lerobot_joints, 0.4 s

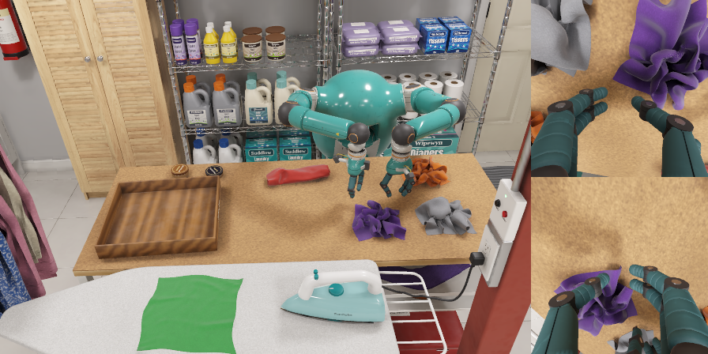R joints 136 46 -87 71 109 -93 -104, 593 -69 81, -1 -1 -100, -93 37 1, 27, tips 0 -23 146, 12 21 147, -12 22 147. L joints 134 45 -85 68 -73 95 -23, 605 76 80, 0 1 -100, 27 -96 -1, 33, tips 0 25 145, 12 -24 147, -12 -24 147. Torso joints 333. Base. Camera 1927 -270 1102, -81 -7 -58, -5 100 -5
{"right_j1.pos": 135.7, "right_j2.pos": 45.7, "right_j3.pos": -86.9, "right_j4.pos": 70.9, "right_j5.pos": 109.3, "right_j6.pos": -93.3, "right_j7.pos": -104.2, "right_grip.pos": 22, "right_thumb_x.pos": 0.0, "right_thumb_y.pos": -22.7, "right_thumb_z.pos": 145.8, "right_index_x.pos": 11.5, "right_index_y.pos": 21.4, "right_index_z.pos": 146.7, "right_middle_x.pos": -11.5, "right_middle_y.pos": 21.7, "right_middle_z.pos": 146.7, "left_j1.pos": 134.0, "left_j2.pos": 45.1, "left_j3.pos": -84.7, "left_j4.pos": 68.0, "left_j5.pos": -73.2, "left_j6.pos": 94.8, "left_j7.pos": -22.5, "left_grip.pos": 26, "left_thumb_x.pos": 0.0, "left_thumb_y.pos": 25.4, "left_thumb_z.pos": 145.5, "left_index_x.pos": 11.5, "left_index_y.pos": -24.3, "left_index_z.pos": 147.0, "left_middle_x.pos": -11.5, "left_middle_y.pos": -24.4, "left_middle_z.pos": 146.7, "t1.pos": 332.6, "forward.pos": 0.0, "left.pos": 0.0, "turn_left.pos": 0.0}

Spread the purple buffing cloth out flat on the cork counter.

{"right_j1.pos": 133.9, "right_j2.pos": 42.5, "right_j3.pos": -87.4, "right_j4.pos": 66.5, "right_j5.pos": 108.2, "right_j6.pos": -92.0, "right_j7.pos": -101.9, "right_grip.pos": 22, "right_thumb_x.pos": 0.0, "right_thumb_y.pos": -22.2, "right_thumb_z.pos": 145.9, "right_index_x.pos": 11.5, "right_index_y.pos": 21.6, "right_index_z.pos": 146.8, "right_middle_x.pos": -11.5, "right_middle_y.pos": 21.8, "right_middle_z.pos": 146.8, "left_j1.pos": 131.8, "left_j2.pos": 42.0, "left_j3.pos": -84.2, "left_j4.pos": 63.6, "left_j5.pos": -75.6, "left_j6.pos": 93.5, "left_j7.pos": -38.4, "left_grip.pos": 26, "left_thumb_x.pos": 0.0, "left_thumb_y.pos": 25.8, "left_thumb_z.pos": 146.1, "left_index_x.pos": 11.5, "left_index_y.pos": -24.2, "left_index_z.pos": 147.0, "left_middle_x.pos": -11.5, "left_middle_y.pos": -24.3, "left_middle_z.pos": 146.8, "t1.pos": 332.6, "forward.pos": 0.0, "left.pos": 0.0, "turn_left.pos": 0.0}
